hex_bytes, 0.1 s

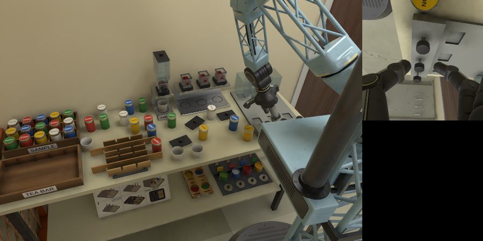R 421 832 988, 40 91 13, -31 0 95, 43, tips 0 -34 176, 30 122 159, 0 32 178, -30 123 159. Base. Camera 962, 1 66 75, 100 -1 0

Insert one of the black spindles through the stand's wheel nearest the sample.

837804857800800800B7D800800800800800800800800800800800800800800800
